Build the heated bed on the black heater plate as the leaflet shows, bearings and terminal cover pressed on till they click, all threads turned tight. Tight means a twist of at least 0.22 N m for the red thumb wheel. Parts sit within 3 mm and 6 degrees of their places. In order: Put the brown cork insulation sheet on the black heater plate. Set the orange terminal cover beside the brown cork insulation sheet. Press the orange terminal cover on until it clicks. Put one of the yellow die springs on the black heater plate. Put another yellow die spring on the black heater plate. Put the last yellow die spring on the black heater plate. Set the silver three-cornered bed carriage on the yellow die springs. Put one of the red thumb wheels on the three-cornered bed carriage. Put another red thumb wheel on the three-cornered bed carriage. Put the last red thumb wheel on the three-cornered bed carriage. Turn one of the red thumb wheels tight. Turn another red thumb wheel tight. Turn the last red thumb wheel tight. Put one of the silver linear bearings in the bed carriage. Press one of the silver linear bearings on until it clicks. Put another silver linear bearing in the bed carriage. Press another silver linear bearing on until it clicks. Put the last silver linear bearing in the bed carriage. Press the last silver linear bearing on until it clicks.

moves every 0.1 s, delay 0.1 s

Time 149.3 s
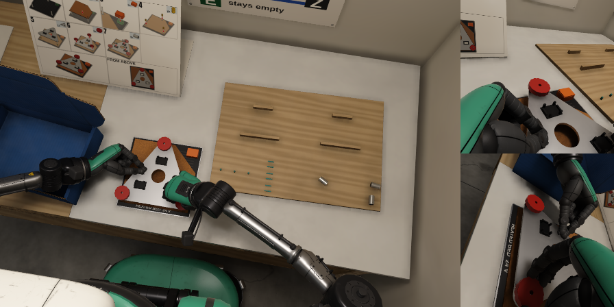C572 R468773305501600499422501563031t516523625i525569625m506567625r490542557l478541552e552717239 L439776327574562473465501406000t517453623i517446626m506455563r490457556l478458551e332705282

R501503501501557499500
R499503498500556499500
R498504495500555500500t502514496i498493498m500494498r500501500 Li508543472
R498505496500556499500
R499505497499550498500
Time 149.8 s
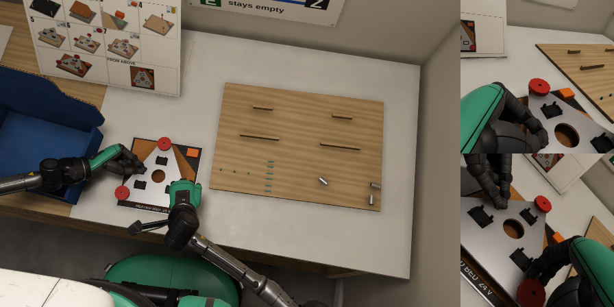C572 R468773305498600499502501600031t512524624i524569625m506569625r490543556l478542551e538733232 L439776327574562473465501406000t517453623i517446626m506455563r490457556l478458551e332705282

R499505497499530498500t504511498m500491497
hold
hold
R501500501500500500500
Ri498489498
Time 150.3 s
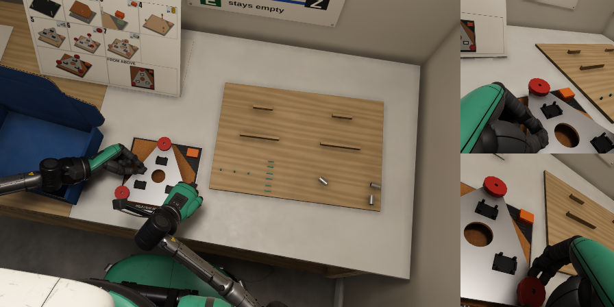C572 R468773305499600501548500588031t515525623i524570625m506570625r490543556l478542551e523743232 L439776327574562473465501406000t517453623i517446626m506455563r490457556l478458551e332704282

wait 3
R500500501500500500500
hold
Lt504466477i508542472
Rt500513498i499491498m500493498 Lt504467477i508541473
Lt504466476i509542472
Lt504466475m500500499
Lt504466475i509540472
Lt505467475
